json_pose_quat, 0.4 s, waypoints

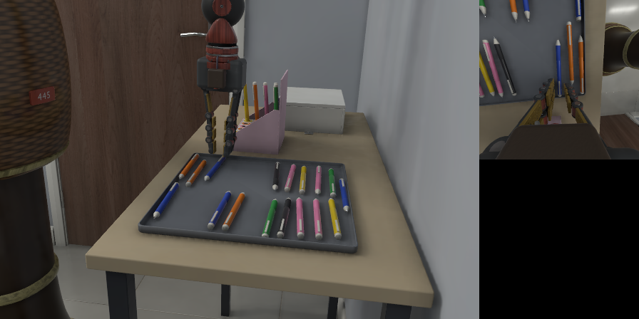R 504 174 50, -1 -1 -100, -98 -18 1, 21. Base. Camera 893 -656 347, -36 87 -34, 92 39 2
{"arm": {"position": [0.504, 0.174, 0.050], "rotation": [0.006, 0.767, -0.642, -0.001], "gripper": 0.021}, "base": [0.000, 0.000, 0.000]}

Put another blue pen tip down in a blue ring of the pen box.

{"arm": {"position": [0.503, 0.180, 0.028], "rotation": [0.004, 0.767, -0.642, 0.000]}}
